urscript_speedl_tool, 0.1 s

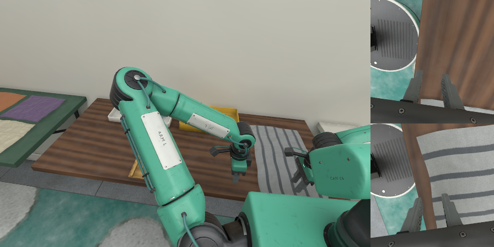R 447 623 431, -8 100 1, 15 1 99, 32. L 217 621 464, 8 100 -2, 14 1 99, 32. Base. Camera 698, 2 62 78, 100 -4 0

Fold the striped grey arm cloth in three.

speedl(in_tool([0.000, 0.000, 0.000, 0.00, 0.00, 0.00]), a=5) # right
rq_move(180) # right
speedl(in_tool([0.000, 0.000, 0.000, 0.00, 0.00, 0.00]), a=5) # left
rq_move(181) # left
set_base([-0.016, -0.217, 0.00])
